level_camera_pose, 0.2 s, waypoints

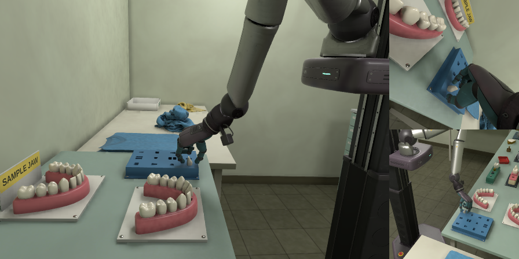R -3 303 803, -2 90 44, -100 0 -5, 17, tips 15 24 124, 15 69 125, 7 43 74, -10 41 66, -22 39 60. Base. Camera 352, 1 24 97, 100 -4 0
R499576451498590544400500495017t500500500i500500500m500500500r500500500l500500500 B500500500

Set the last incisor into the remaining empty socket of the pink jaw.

R499577451498590544400500495011t500504500i500496500r500500499l501500499
